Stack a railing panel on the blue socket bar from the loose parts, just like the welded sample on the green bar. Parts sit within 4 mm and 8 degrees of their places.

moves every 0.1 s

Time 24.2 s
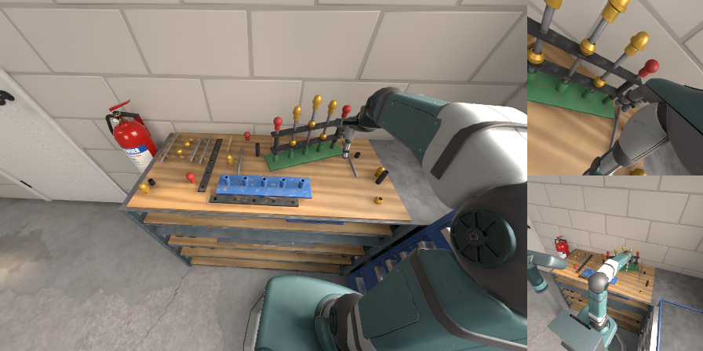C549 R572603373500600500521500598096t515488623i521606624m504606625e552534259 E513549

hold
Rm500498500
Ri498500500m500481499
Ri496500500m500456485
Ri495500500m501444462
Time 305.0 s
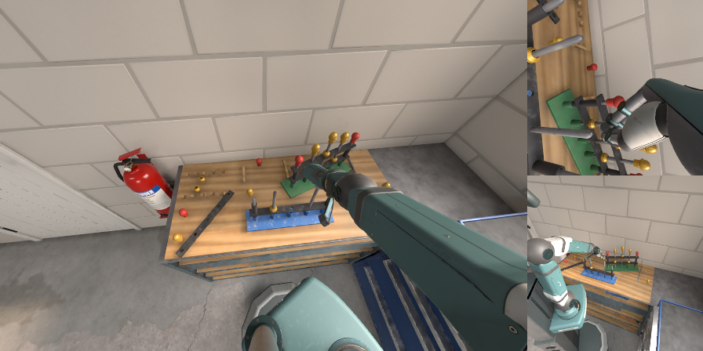C554 R546622328540586532438500579000t515540624i523550626m507550625e551532214 E553554

R505507500
hold
R501500500500500500500
hold
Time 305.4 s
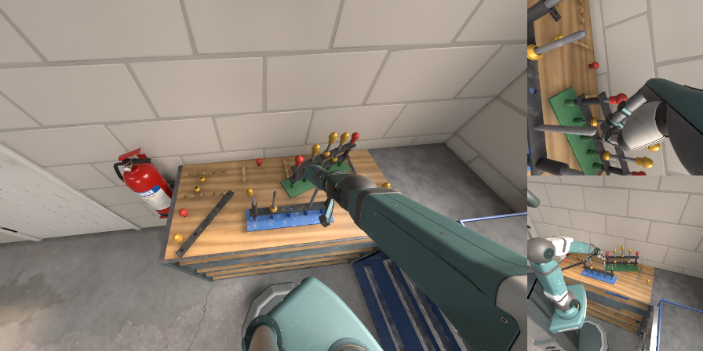C554 R547624328540586531439500579000t515540624i523550626m507550625e551532215 E553554

hold
hold
R498495500t500501500i500501500m500501500
R495491501500499500500t500492500i501510501m500510501
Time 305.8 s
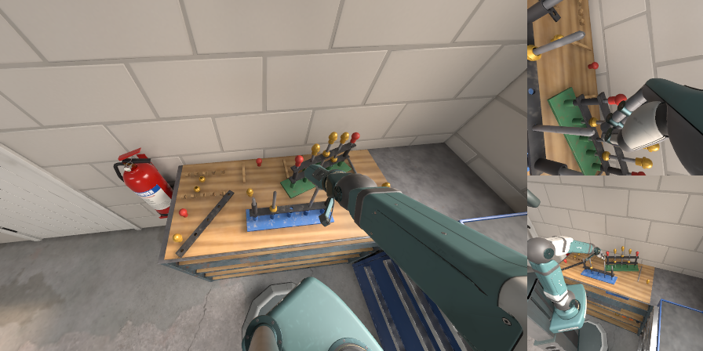C554 R547624328540587531439500579000t515540624i523550626m507550625e551532215 E553554

R485496505500496500500t500483500i503519500m501521501
R473504510500493500500t500480500i501519500m499520500
R461512514500491500500i500516499m499515500
R453516516500490500500
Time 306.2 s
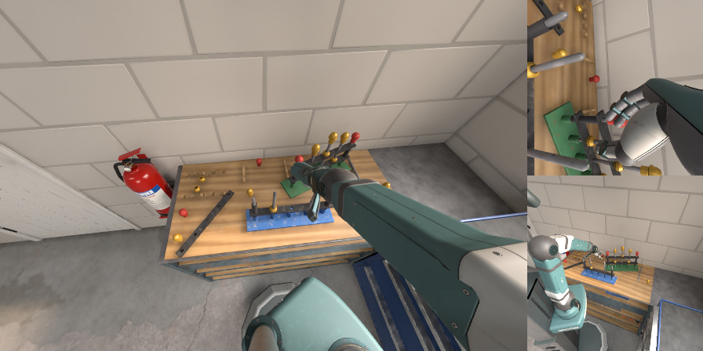C554 R534625333537586534431501572035t515521624i524571625m506572625e550532220 E553554

R450517517500490500500
R448518517500490501500
R448519517500490501500
R448519516500491501500
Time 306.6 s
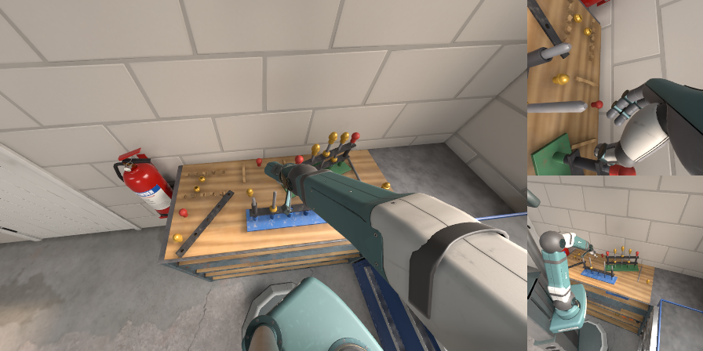C554 R514633340531587539422501562039t515519624i524573625m506573626e545534234 E553554

R448519516500491501500
R448519516500491501500
R448519517500492501500
R448519517500492501500
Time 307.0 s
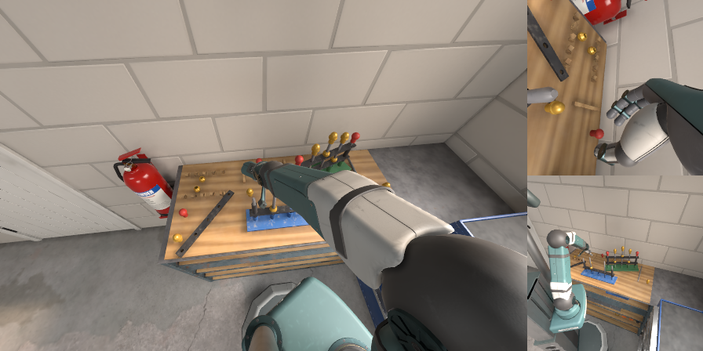C554 R493641348527587541415501553039t515519624i524573625m506573626e536540247 E553554

R448519517501493501500
R449519517501493501500
R449520516501494501500
R449520516500494501500
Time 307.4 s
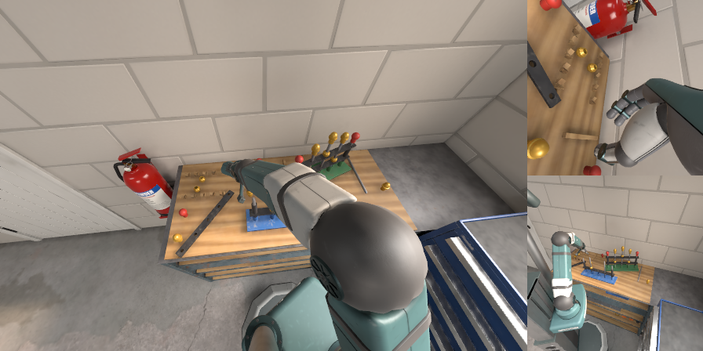C554 R472649355522587544410501544039t515519624i524573625m506573626e526549259 E553554

R449520517500494500500
R450520517501494500500
R450521517501494501500
R450521516501495501500
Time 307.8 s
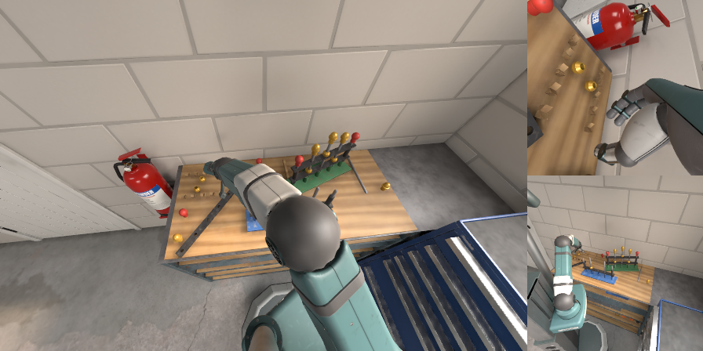C554 R451658363519587545407501537039t515519624i524573625m506573626e514563268 E553554

R450521516501495501500
R450521517501495501500
R452521517501495501500
R455521515501496501500
